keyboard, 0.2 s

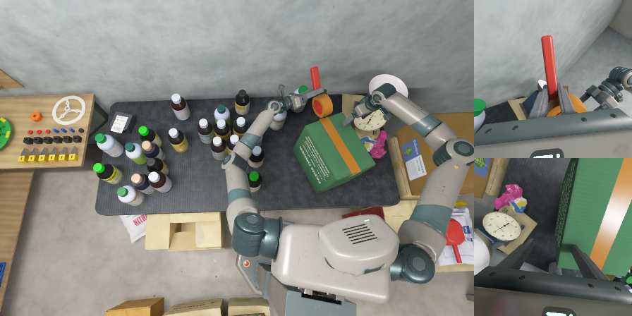R 579 1169 602, -5 100 5, -92 -2 -39, 100. L 393 1090 732, 92 0 40, 27 -74 -61, 23. Base. Camera 2279, -2 95 32, 100 2 0

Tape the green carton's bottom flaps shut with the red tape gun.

L> d6 r15 s15 i6 j2 x23
